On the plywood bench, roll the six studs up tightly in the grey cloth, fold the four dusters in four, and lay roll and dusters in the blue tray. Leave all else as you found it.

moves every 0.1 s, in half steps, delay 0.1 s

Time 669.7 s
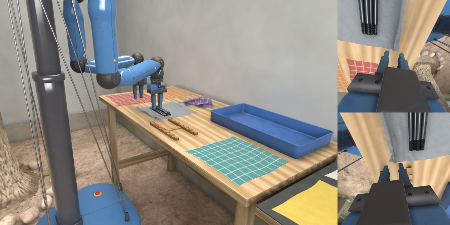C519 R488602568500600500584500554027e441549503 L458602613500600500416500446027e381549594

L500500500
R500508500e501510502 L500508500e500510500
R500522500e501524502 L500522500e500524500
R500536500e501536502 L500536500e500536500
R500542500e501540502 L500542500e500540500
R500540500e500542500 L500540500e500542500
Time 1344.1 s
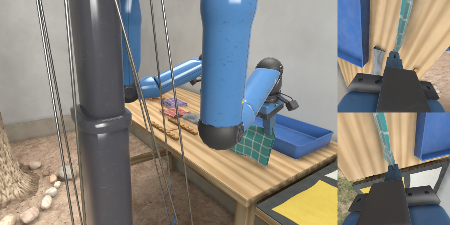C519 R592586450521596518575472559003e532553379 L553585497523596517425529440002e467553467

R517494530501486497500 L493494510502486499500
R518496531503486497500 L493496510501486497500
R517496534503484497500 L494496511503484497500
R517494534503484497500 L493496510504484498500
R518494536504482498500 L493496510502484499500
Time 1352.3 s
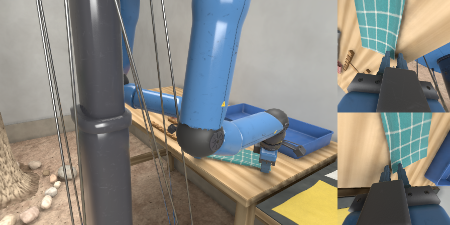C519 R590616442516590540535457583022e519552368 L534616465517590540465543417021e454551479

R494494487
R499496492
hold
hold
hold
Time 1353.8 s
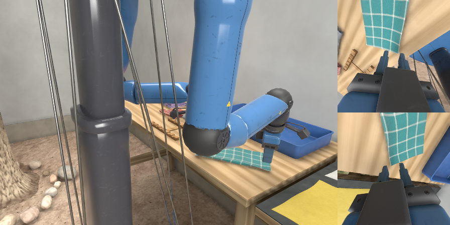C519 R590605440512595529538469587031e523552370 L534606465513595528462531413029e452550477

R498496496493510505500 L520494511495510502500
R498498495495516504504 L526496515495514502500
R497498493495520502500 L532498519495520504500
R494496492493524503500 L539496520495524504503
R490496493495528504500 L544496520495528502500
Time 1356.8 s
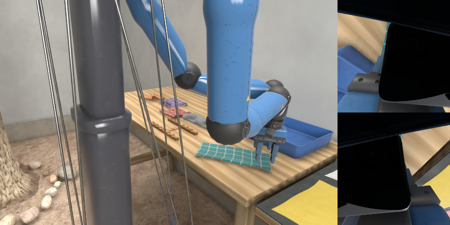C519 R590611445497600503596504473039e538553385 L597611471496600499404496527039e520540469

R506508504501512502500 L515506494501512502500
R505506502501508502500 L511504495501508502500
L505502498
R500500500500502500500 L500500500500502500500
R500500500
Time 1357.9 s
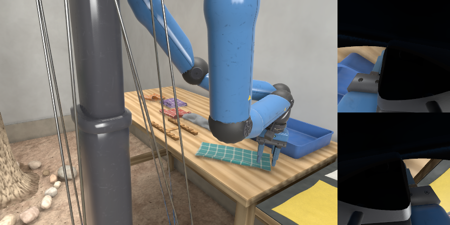C519 R592614446495600504593506465039e539553386 L601614469494600500407494536039e527536469

R502516499 L504516498
R502514499 L504514500
R499512498 L503510501
R500508500 L500508500
R500504500 L500506500
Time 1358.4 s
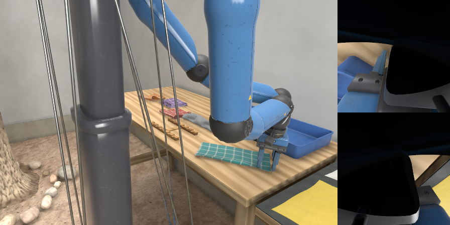C519 R592619446495600504593506465039e540553387 L602618469494600500407494536039e530533468

R498504501 L500504500
hold
hold
R496504502501500502495 L496504502500500500495
R495504502501500502490 L495504502501500502491
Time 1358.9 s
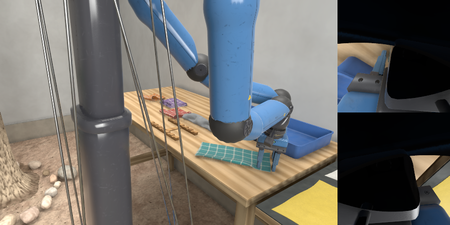C519 R592619446496600503593505465040e540553387 L602619469494600500407495536039e530533468

R493504503502500504500 L492504501
R491504504502500504485 L490504502500500504485
R488504503502500504500 L488504503
R488504503502500504484 L489502505499500503490
R490504502 L489502505501500502500
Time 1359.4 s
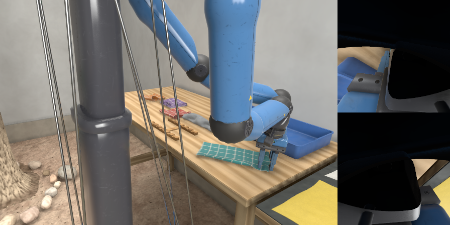C519 R591619446495600504593506465026e540553386 L601619469493600501407493536025e530534468

R495504502501500502493 L493504503501500502496
R493502503502500504500 L495502502
R494502501502500504497 L495502502501500502496
R496502500
R494502501500500500495 L496504502500500500494
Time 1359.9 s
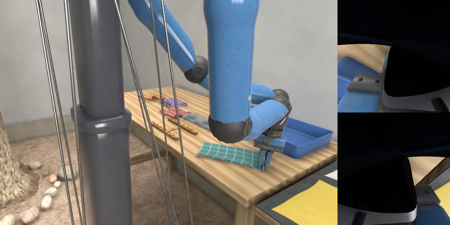C519 R589619447493600505593509465011e539553386 L599619470492600501407492536011e528535469

R492502501500500500495 L493504503500500500494
R492502501 L491504504
L493504503
hold
R498502501498500501500 L496504502498500501490
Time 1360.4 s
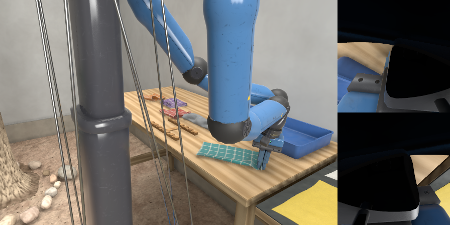C519 R588619447493600505593509465006e539553386 L598619470492600502407492536006e527536469

hold
hold
hold
L498504501
hold
hold
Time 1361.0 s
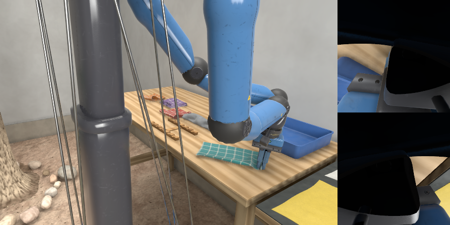C519 R588619447492600505593509465006e539553386 L598619470492600501407492536005e527536469

R500498500499500498500 L498498501
R500490500498500496500 L498492501498498496500
R500482500498500495500 L499484503497498493500
R497476499497500493500 L499476503499500492500
R497474499496500491500 L500472500499500492500
R499474498496500491500 L499472498496500491500
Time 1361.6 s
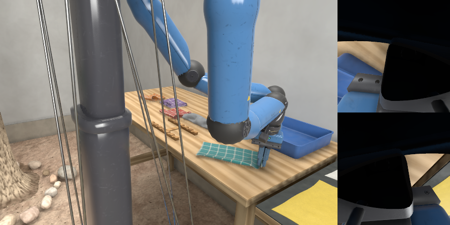C519 R588615448496600503593504465006e538553385 L598616471496600500407496535005e522539469

R499472498497500493500 L500472500496500491500
R500472500496500491500 L498472501497500493500
R498470501496498491500 L498470501496498491500
R497466499496496491500 L496468502496496491500
R497464499496496491500 L494464501496496491500
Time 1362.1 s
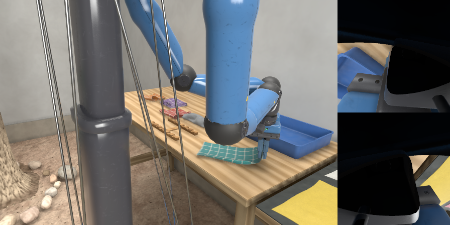C519 R588608447505600500594495465006e536553384 L597608470504600496406505535005e515543470

R497464499496496491490 L494462501495496489500
R497462499495494489500 L494462501495494489500
R496460500495494489500 L492462501496494491500
R497460499495494489500 L492462501498494490500
R497460499495492489500 L493460503497492488500
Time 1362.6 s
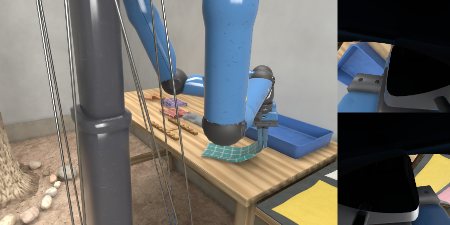C519 R587597447515599497594485470005e535553384 L595597471514599493406515530005e508546470

R497460499497492488500 L492460501495492489500
R497460499498492490500 L492460501497492488500
R498462501496492491500 L493462503497492488500
R498462501495492489500 L493464503498492490500
R501464502497492488500 L493466505498492490500
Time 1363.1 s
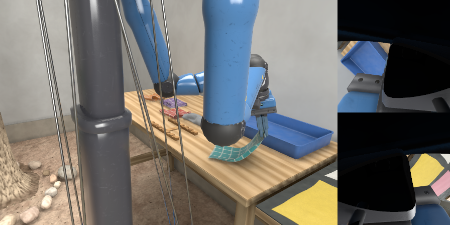C519 R587587447524597495594475477005e535553383 L593587471524597491406525523005e501549471

R501466502498492490500 L493466505498492490500
R501468502498492490500 L493466505498490490500
R503468503498492490500 L496468506498490490500
R506468504497490488500 L499468507497490488500
R510466507497488488500 L500466509497488488500
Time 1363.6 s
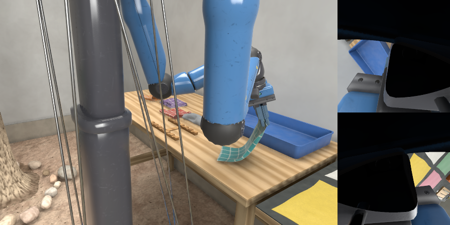C519 R587577448535594496592465485005e535553384 L591577473535593492408536514004e497550471

R510466509497486488500 L500466511499486487500
R511466510499486487500 L500466511499486487500
R513466510499486487500 L501466513499486487500
R516466511499486487500 L503466512500484489500
R516468512500486489500 L503468512500484489500
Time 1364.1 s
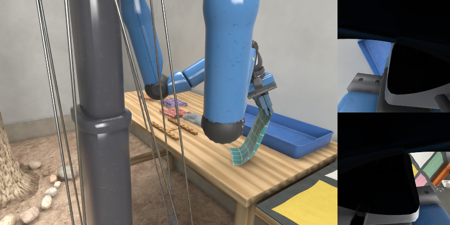C519 R590567450546589499589454497005e535553386 L591567475546589495411546502004e493551471

R516468512500484489500 L504470514501484488500
R519470514501484488500 L504470514501484488500
R519472514501484488500 L506470513500484489500
R516474512500484491500 L506474513500484491500
R517476514500486491500 L506476513501484493500
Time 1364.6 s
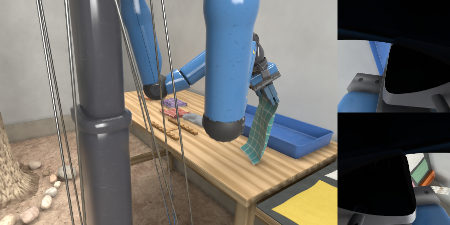C519 R595559454554584507583445510005e536553388 L592559479555583503417555489004e492551470

R517478514501486493500 L506480513501486493500
R516482512500486496500 L503482512501486493500
R516486512500486496500 L503484512500486496500
R514488511501488497500 L505488511501488497500
R512490512501488497500 L504492509502488499500
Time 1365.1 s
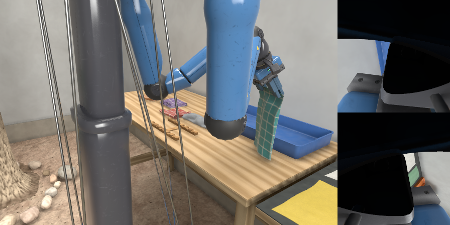C519 R599553458558580515578440521005e538552390 L594553482559580511423560478004e493551470

R512494512500488500500 L502494510500488500500
R512494512500488500500 L502494510500488500500
R515494513500488500500 L502494510500488500500
R515496513500488500500 L505494511500488500500
R512496512500488500500 L505494511500488500500
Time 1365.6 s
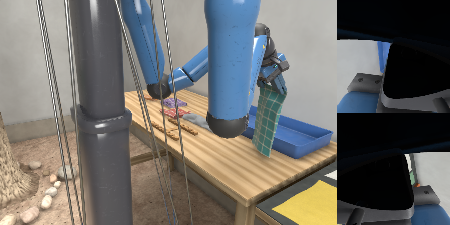C519 R603551462556580522575440529005e540552392 L595552485557580518426560470004e496550470

R512494512499488498500 L504496509500488500500
R513494514499490498500 L504496509500488500500
R512496512500490500500 L502496510500488500500
R512496512500490500500 L502496510500490500500
R511496510500490500500 L503496507500490500500
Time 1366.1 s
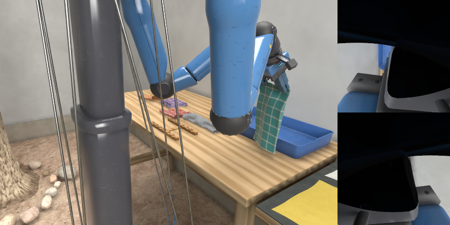C519 R607550465553580528571440537005e542551395 L596550488555580524429560462004e499550470

R508496509500490500500 L503496507500490500500
R508498509500492500500 L503498507502492499500
R508498508500494500500 L502498505502494499500
R505498507500494500500 L502498504500494500500
R504498505 L502498504
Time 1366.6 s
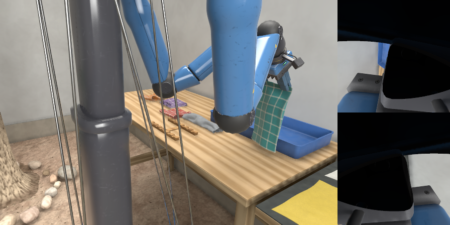C519 R609550468551580532568440542005e544551396 L597550490553580529433560457004e501549470

R503500503499498498500
hold
hold
hold
hold
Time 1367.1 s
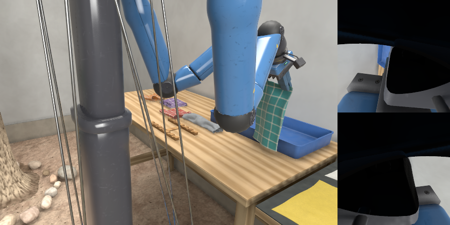C519 R610550469550580533567440544005e544551397 L597550490552580530433560456004e501549470

hold
hold
hold
hold
R499504498 L498506501
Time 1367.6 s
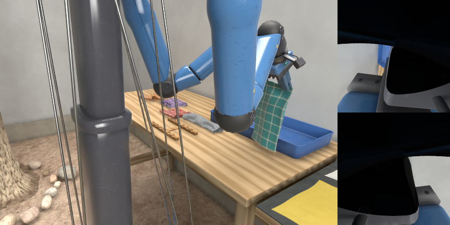C519 R610550469550580533567440544005e544551397 L597550490552580530433560456004e501549470

R497510497 L497512499
R494516496 L495516498
R494520496 L492518497
R491520495 L491520495
R490518493 L490518493
